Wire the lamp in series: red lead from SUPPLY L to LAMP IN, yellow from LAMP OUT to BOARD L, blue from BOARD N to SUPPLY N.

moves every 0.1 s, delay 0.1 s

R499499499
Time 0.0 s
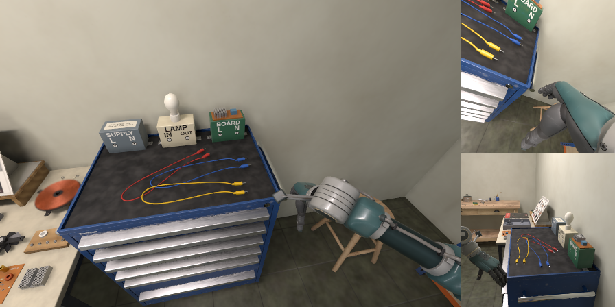C540 R549628335500600500510500600096t515488623i521606624m504606625r487607622l472604602e611590258 E506541

Rm500498500
Ri498500500m500481499r500489501l500498501
Ri496500500m500456485r500458494l502476507
Ri495500500m502445462r502437467l506446496
Rm502460456r503450448l507439468
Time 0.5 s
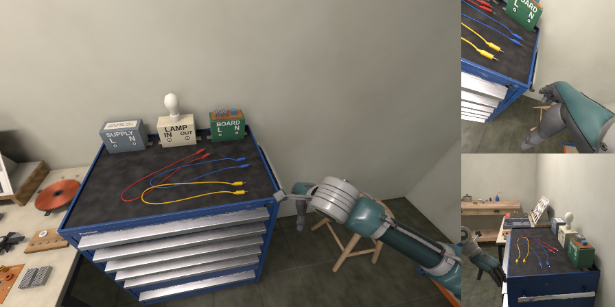C540 R549628335500600500510500600085t515488623i518605624m504572617r487576620l473588608e611590258 E506541

Ri498500500l505462455
Rl501489465
Rm500499494l500500486
Rm500500495r500501495l501500495
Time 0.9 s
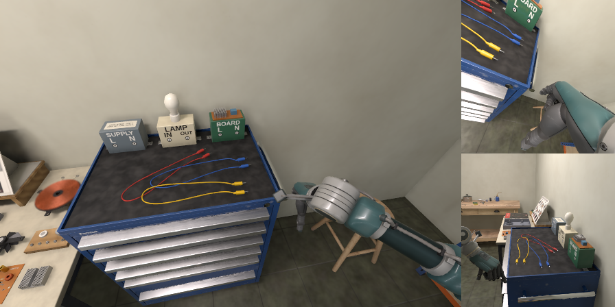C540 R549628335500600500510500600072t515488623i515605624m506543579r490539571l478538564e611590258 E506541

R499497499l501501497
R499491499r500500498l501500498e501491499
R499482499r500500499l500501499e501483499
R498475499e501477500
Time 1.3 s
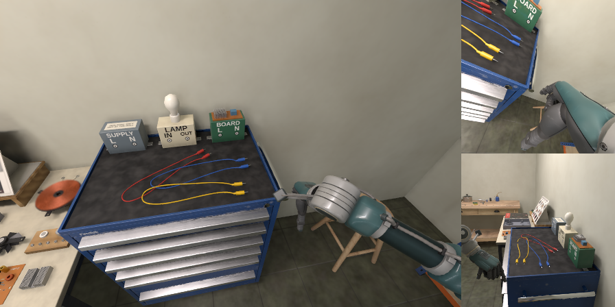C540 R549628335500600500510500600072t515488623i515605624m506544574r490540567l479538560e611590258 E506541

R498475499e500478500
R499477499e500478499
R499478499e501477499
R499479499e501478499
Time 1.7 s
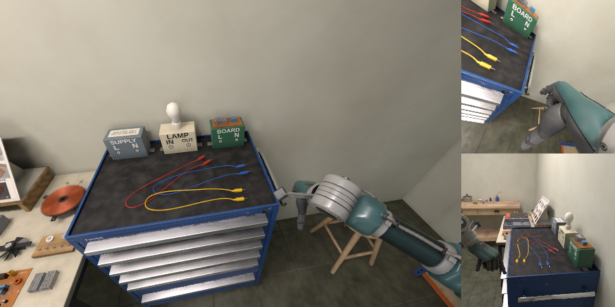C540 R549627335500600500510500600072t515488623i515605624m506543574r490540566l479539560e611590259 E506541

R499479499e501479499
R499483499e500481498
R499490499e500485497
hold
